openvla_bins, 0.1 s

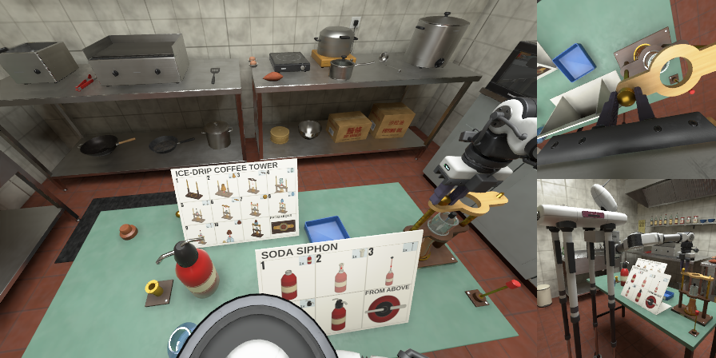R 441 51 511, 0 70 72, 100 4 -4, 28. Base. Head -7 46. Camera 1476, 0 -70 -72

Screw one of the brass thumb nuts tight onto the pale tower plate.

128 128 128 128 156 157 0 128 128 128 128 128
